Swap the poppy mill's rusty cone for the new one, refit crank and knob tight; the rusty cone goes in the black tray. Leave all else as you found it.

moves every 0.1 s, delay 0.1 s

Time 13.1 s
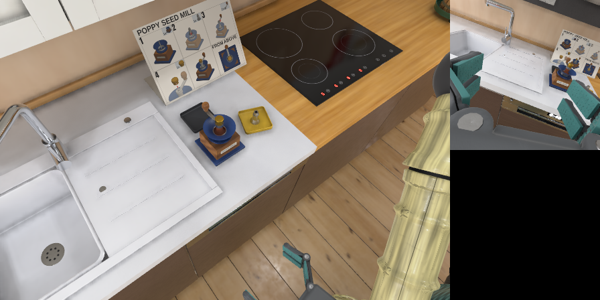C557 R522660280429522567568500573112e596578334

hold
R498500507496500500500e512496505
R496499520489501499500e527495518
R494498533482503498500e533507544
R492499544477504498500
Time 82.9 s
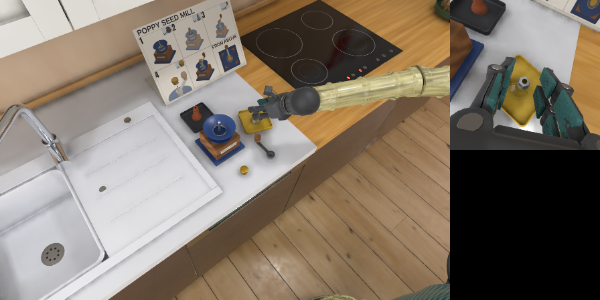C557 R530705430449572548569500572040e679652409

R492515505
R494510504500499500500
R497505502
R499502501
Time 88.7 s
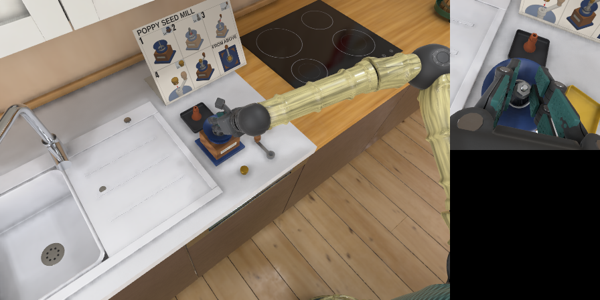C557 R494692404456572554578500563034e635633403

hold
hold
R500489499
R500478499500500500511
R501473499499500499500
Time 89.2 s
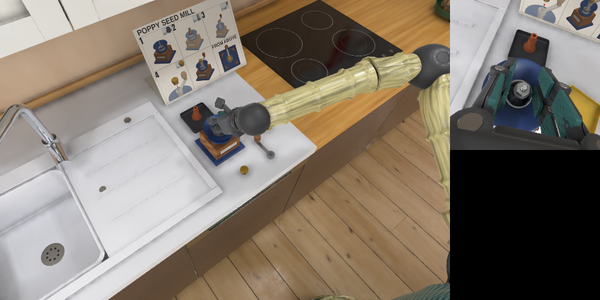C557 R494689404456572554578500563035e635631402

R505478498498500498500
R522490494493500494500
R540503490488501490500
R547511488485501489500e530509507
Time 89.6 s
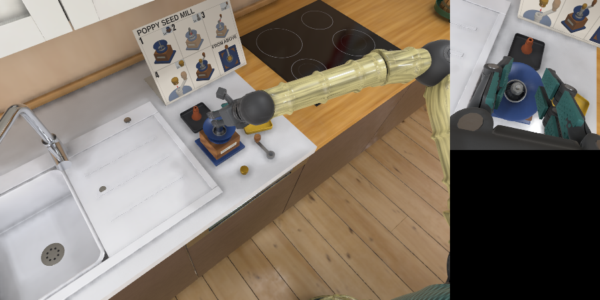C557 R498682403459576550578500563046e639628402

R546518487485501488500e528513508
R544523488485501488500
R544525488484501488500
R543527488484501487500
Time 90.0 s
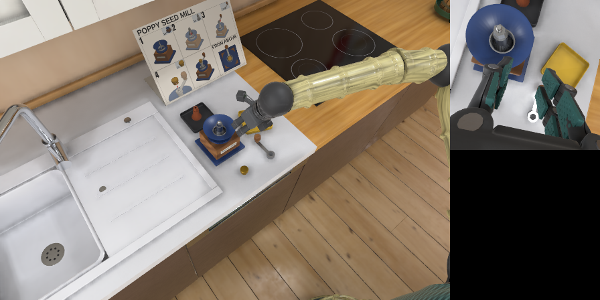C557 R520691397475592530579501562046e654634405

R540530489485501487500
R534534490485501488500
R529535492486501489500
R519530495489501491500
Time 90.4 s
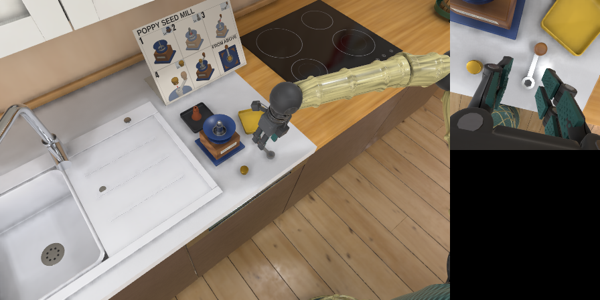C557 R536704393492599509580501561046e660641408

R510522497493500493500
R503513497496500496500e496508503
R501504498
hold
